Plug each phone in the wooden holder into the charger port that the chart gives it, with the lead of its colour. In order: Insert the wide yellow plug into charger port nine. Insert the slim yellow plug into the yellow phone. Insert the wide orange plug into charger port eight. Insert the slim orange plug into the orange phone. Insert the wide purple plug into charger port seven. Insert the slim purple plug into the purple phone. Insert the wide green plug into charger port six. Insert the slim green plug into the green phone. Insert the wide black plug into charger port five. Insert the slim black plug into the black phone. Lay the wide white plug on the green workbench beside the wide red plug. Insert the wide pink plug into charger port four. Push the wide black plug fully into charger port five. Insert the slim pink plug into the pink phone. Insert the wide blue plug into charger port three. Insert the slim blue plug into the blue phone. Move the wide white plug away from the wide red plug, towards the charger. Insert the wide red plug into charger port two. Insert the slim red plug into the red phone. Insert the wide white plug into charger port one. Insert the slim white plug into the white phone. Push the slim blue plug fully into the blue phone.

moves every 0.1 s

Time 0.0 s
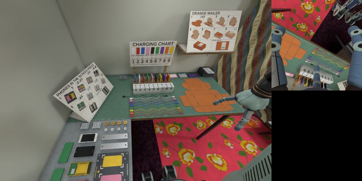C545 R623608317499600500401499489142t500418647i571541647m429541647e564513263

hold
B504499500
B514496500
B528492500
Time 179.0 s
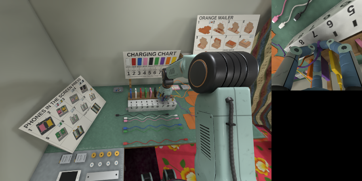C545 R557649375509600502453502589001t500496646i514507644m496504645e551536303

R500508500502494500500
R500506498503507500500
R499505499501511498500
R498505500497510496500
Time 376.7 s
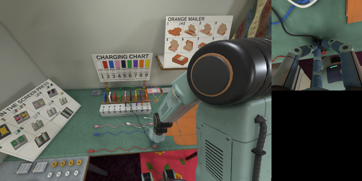C545 R531670303496600491575498434006t500494647i517510646m494505648e541524287

Ri496498500
Ri496498500
Rt500504498i497498499m506495496
Rt500508496i493496496m511492493
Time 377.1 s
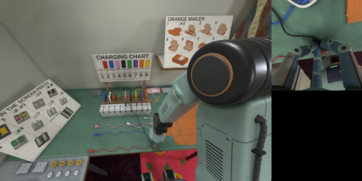C545 R531670304496600491575498434005t500494647i516509647m494505648e541524287

Rt500512493i488493493m516489489
Rt500512493i488493493m516489489
hold
hold
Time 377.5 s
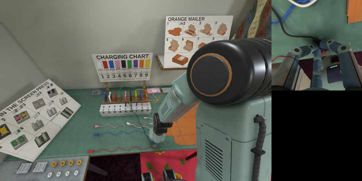C545 R530671303495600491575498434002t500495646i514508645m495505648e541524287

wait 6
R500499500
R500497500
R500494500
R500490500
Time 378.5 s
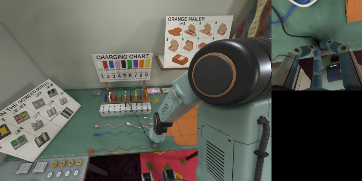C545 R530669303495599491575497434002t500495646i514508645m495505648e541523286

R501490500
hold
R500499500
hold
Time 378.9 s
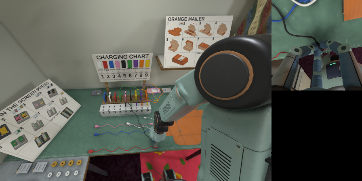C545 R531667303495599491575497434002t500495646i514508645m495505648e542522283

hold
hold
R505497503497494495500t500510494i490494495m515490490
R511493506493487489500t500509495i492495496m513491491
R519491509489480484500t500508496i493496497m512491492
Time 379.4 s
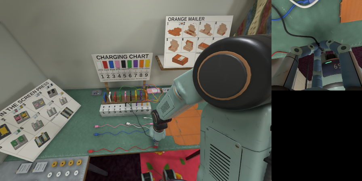C545 R533665304504599486581488442003t500495646i514508645m495505648e541522284

R524490511485476481500m511492493
R528490510482474479500t500507496i494497497m510492493
R528492509480475480500m510492494
R525495507481479483500t500507497i494497498
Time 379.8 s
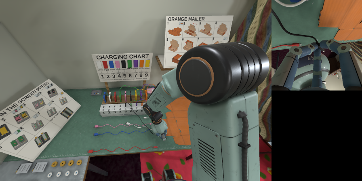C545 R546661308538587469587455481003t500495647i515508645m495505648e536528292

R521497505483484487500i495497498
R516497503488489491500m509493494
R512498501492493494500
R506499500
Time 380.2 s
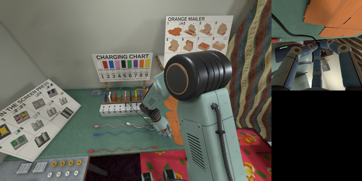C545 R553659309556574462581442506003t500495647i515508646m495505648e534534298

hold
R501500500
hold
hold
R501500499
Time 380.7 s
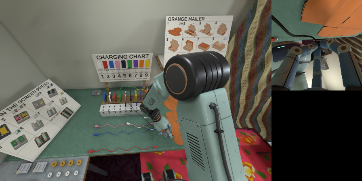C545 R554659309557573462581441507003t500495647i515508646m495505648e534535298

R503500498
R504500497
R504500497
hold
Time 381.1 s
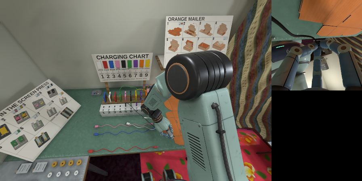C545 R556659308556573462581441507003t500495647i515508646m495505648e534534298

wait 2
R501500499
R503500498
R504500497
R504500497
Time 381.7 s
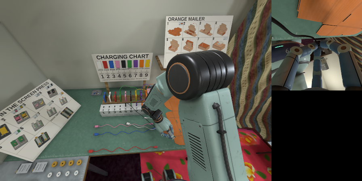C545 R557659308556573462581441507003t500495647i515508646m495505648e535534298

hold
Rt500506497i495498498
hold
hold
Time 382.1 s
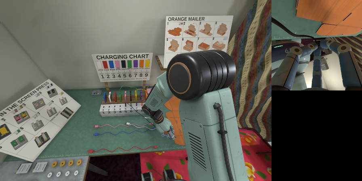C545 R557659307556573462581441507003t500495647i515508646m495505648e535534298

R502500499
R503500498i496498498m508494495
R504500497t500505497
R503500498
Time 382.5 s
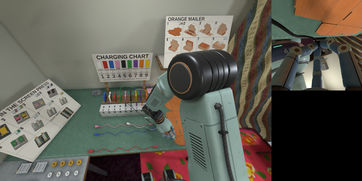C545 R558659307556573462581441507004t500495647i515509646m495505648e536533298

R502500499i497498498m507494495
Ri497498499
hold
hold
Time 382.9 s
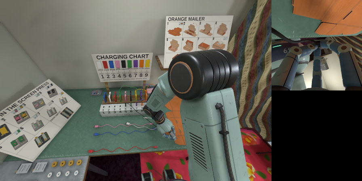C545 R559659306556573462581441507004t500494647i515508646m495505648e536533298

Rm507494496
R500500500499500499500
R500501499497500495500
R500502499495500492500
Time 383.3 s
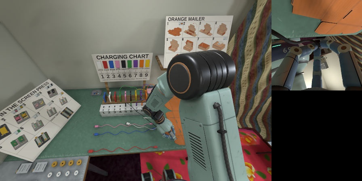C545 R559659306558572461580440507004t500494647i515508646m495505648e535535299

R501502500493500490500
R501501500493500490500
R500501499496499493500t500505498
hold
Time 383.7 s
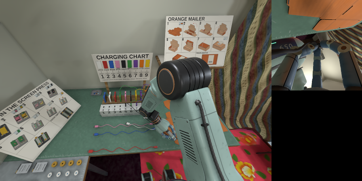C545 R559659306567559455570430514004t500494647i515508646m495505648e531541304

R501500500500500500500
R501500500
R498500500t500506497i495498498m509493495
R490500502498500503500t500510494i490495495m513491491
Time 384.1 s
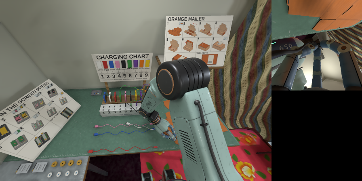C545 R559659306567559455570430514004t500494647i515508646m495505648e530541304

R482500505496500509500t500512494i488493494m516489489
R479499506493498521500t500512494
R479498505490497531500t500512494i488494494
R480499505490495537500
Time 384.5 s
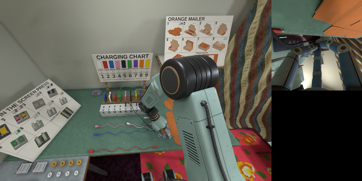C545 R550659308550571450586454522002t500495647i514508645m495505648e534538302

R480500505491494540500
R481500504494493540500
R481501503498493539500
R480502501501492539500
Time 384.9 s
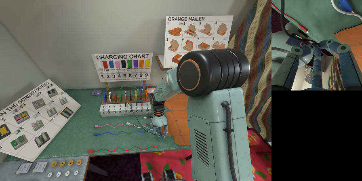C545 R541659309514583446594505533002t500495647i514508645m495505648e543533298

R481502500504492539500
R481503499507492540500
R481504498509492539500
R480505496512493538500
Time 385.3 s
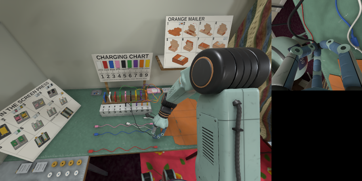C545 R530661309467582453568556548002t500495647i514508645m495505648e550532299

R481506496515494536500
R485506496515496531500
R489507496513498524500
R493510496509499516500
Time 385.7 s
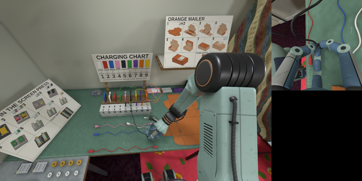C545 R522663308435568465535567565002t500495647i514508645m495505648e557538304

R497511495505499509500
R499507497
hold
hold
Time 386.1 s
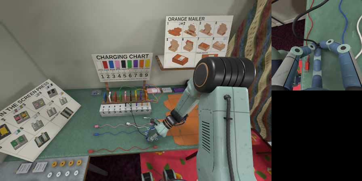C545 R521666306430564468529567568002t500495647i514508645m495505648e559541308

R500502500495501498500
R500503501490500496500
R500504501493500496500
R500504500
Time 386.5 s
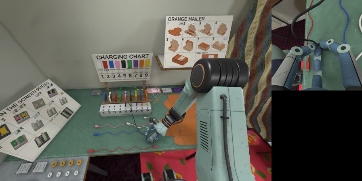C545 R521667306433564462532571562002t500495647i514508645m495505648e558543309

R500502500500500500500
R500502500
hold
R500501500
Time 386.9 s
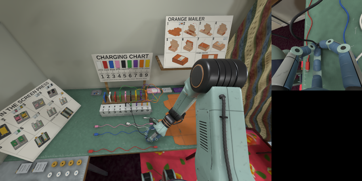C545 R521668307433563462532571562002t500495647i514507645m495505648e558544310

hold
hold
R500501501501500498500
R501501501502499495500
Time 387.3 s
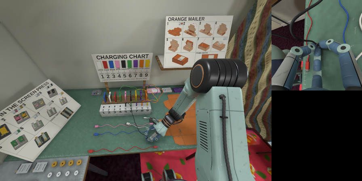C545 R521668307433564462533571562002t500495647i514507645m495505648e558543309

R501500500504499490500
R499499500506499486500
R498499500508498484500
R498498500508498483500
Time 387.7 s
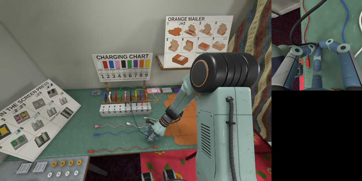C545 R521668307448578467544558569002t500495647i515507645m495505648e552535302

R498498499508498483500
R498499499508498483500
R497499499508498483500
R497499499508498483500
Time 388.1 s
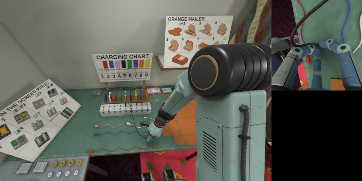C545 R521667306470592476554537576002t500495647i515507645m495505648e545528293

R497499500507498483500t500512493i488495494m516489489
R497499500507498484500
R498500500505499490500
hold
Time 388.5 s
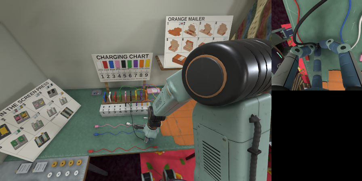C545 R521667307491598484557518580002t500495647i515507645m495505648e539525288

hold
hold
R500498500
R500497500499500502500
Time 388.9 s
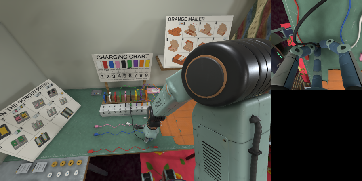C545 R521667307492598484558517580002t500495647i515507645m495505648e539525287

R501497499496501509500
R502498499492502516500
R502499501489503521500
R503501502488503525500
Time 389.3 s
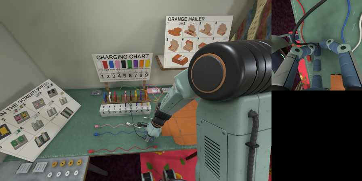C545 R521666306475594477555533577002t500495647i515507645m495505648e544527292

R503502502489503526500
R503503501490503525500
R503504501491502520500
R502504501493501514500
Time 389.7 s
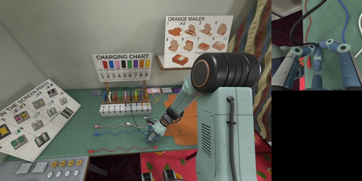C545 R521666307440572464539565565002t500495647i515507645m495505648e555538305

R501504500496501508500
R500504499
R500503499
R501502500
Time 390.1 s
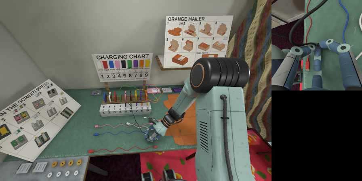C545 R521668307435566463534570563002t500495647i515507645m495505648e557542309

R502501501501500499500
R503501502501499497500
R503501501502499495500
R502501501504499493500
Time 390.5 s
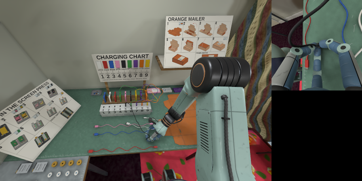C545 R522668307438569463537567564002t500495647i515506645m495505648e557541308

R501500501505499490500
R500499501505499488500
R499499500506499487500
R499499500506499488500
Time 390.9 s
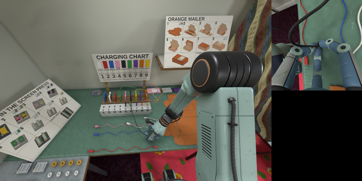C545 R523668307451581468546555570002t500495647i515506645m496505648e552535301

R499499500504499492500
hold
hold
hold
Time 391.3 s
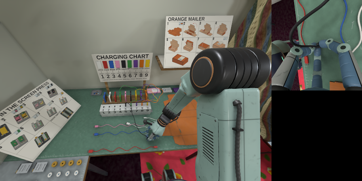C545 R523668307457585471549550572002t500495647i515506645m496505648e550532299

hold
R500501500
R501502500t500511494i489496495m514489490
R501502500500500499500i489497496
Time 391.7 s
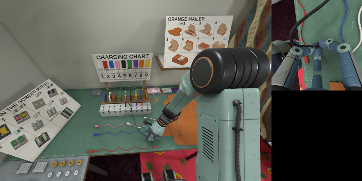C545 R523668307457585471549550572002t500495647i515505645m496505648e550532299

R501502501501500498500t500510495i490498496m513490491
R501502501502499495500
R500502500503499492500t500509495m512490492
R499501499504499490500i491498497
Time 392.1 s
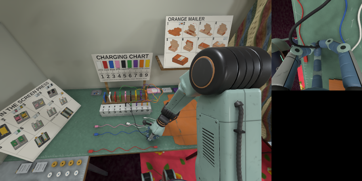C545 R523668308463589472551544574002t500495647i515505645m496505648e548531297

R499500500505499489500m512490492
R499501500504499493500
hold
R500501500500500499500
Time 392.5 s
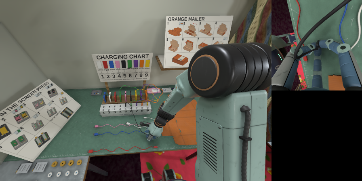C545 R523668308472593477554535576002t500495647i515506645m496505648e545528294

hold
hold
R500501499501500497500i492498497m511491492
R500501499502499494500
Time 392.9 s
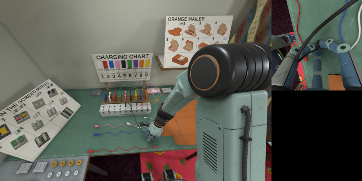C545 R523668308474594477555534576002t500495647i515506645m496505648e544528293

R499501500503499492500
R498501500504499491500
R499499500503499494500
R500496500
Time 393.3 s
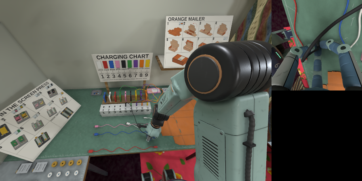C545 R524668308485597481557524579002t500495647i514508645m496505648e542526290

R500492500
R500491499
R500494499
R500498500
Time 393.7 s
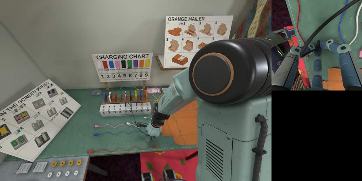C545 R523665308485597482557524579002t500495647i514508645m496505648e542524287

hold
hold
R500498501501499500500
R500486503502493500500t500512493i488493494m515488489
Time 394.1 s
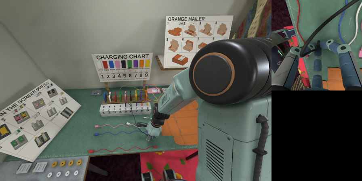C545 R523665308485597482556523579002t500495647i514508645m496505648e542524287

R501472507503485500500t500514492i487492492m517487487
R500460514506472499500i487492492
R497453523507461498500
R493454534507456498500
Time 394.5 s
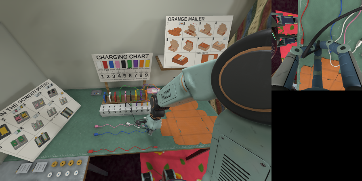C545 R523649314492599485521516596001t500495647i513507645m497506647e544517275

R490459542506455497500
R488463545504456496500
R486466546503456496500
R480472548502455496500
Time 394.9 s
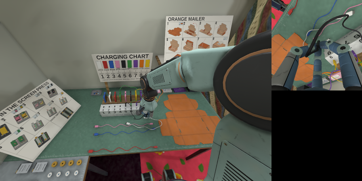C545 R520634330503600491465510593001t500495647i513507645m497506647e542517274

R473481548501459495500
R467490548500475496500
R463497547500491499500
R463501549
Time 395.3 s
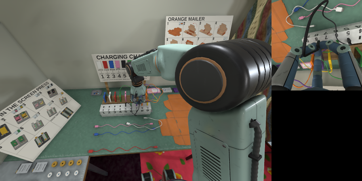C545 R506626354512599495426512566001t500495647i513507645m497505647e533526287

R467503549
R473506548
R481508545
R489509539501500500500
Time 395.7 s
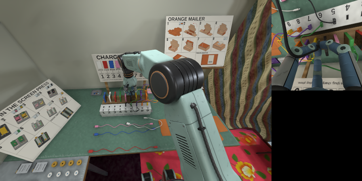C545 R495628374512599495426513566001t500495647i513507645m497505647e524542303

R493509533
R496509525
R498508518
R500504510
